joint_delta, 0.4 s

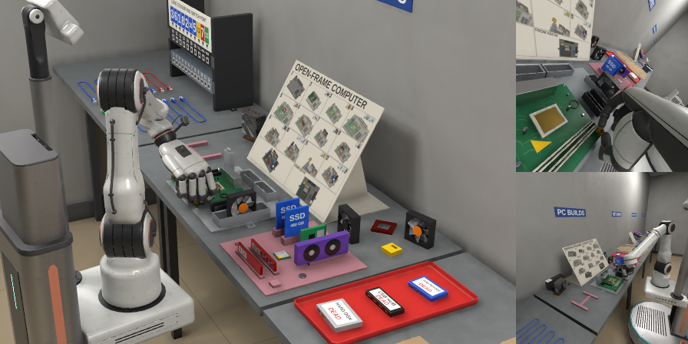R joints -54 2 122 -63 104 107, 362 196 824, 2 -6 -100, 25 -97 6, 0, tips 13 54 154, 31 78 156, 9 63 99, -14 59 89, -31 58 79. Torso joints 326. Base. Camera -632 -1629 1888, 50 76 -42, 83 -55 0

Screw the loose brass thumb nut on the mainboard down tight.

R500502498500500501501t514507496i498492496m500500500r500500500l501500499 B500500500
